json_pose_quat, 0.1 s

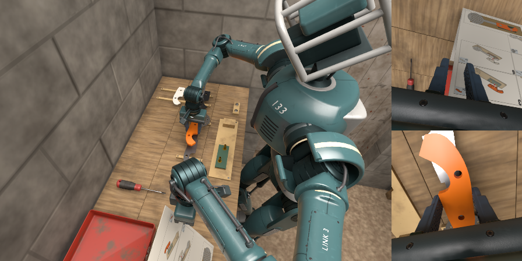R 362 -200 67, 0 0 -100, 98 -20 0, 47. L 350 270 241, 1 0 -100, 15 99 0, 26. Base. Camera 326 524 878, 2 -66 -75, -100 -4 1
{"right": {"position": [0.362, -0.200, 0.067], "rotation": [0.002, -0.775, -0.632, 0.001], "gripper": 0.047}, "left": {"position": [0.350, 0.270, 0.241], "rotation": [0.006, 0.075, 0.997, 0.002], "gripper": 0.026}, "base": [0.000, 0.000, 0.000]}

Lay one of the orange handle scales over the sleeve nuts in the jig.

{"right": {"position": [0.338, -0.153, 0.068], "rotation": [0.003, -0.775, -0.632, 0.001], "gripper": 0.036}, "left": {"position": [0.350, 0.270, 0.240]}}
